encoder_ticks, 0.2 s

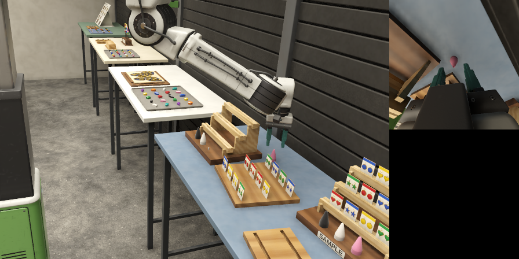R joints 36 63 -101 94 62 -81 3, 851 78 77, 0 1 -100, 86 -51 0, 46. Torso joints 590. Base. Camera 50 -1043 671, 35 86 -38, 93 -36 5
2463,2765,894,3121,2754,1121,2083,46,590,0,0,2048

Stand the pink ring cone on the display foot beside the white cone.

2460,2757,889,3109,2747,1130,2078,46,590,0,0,2048
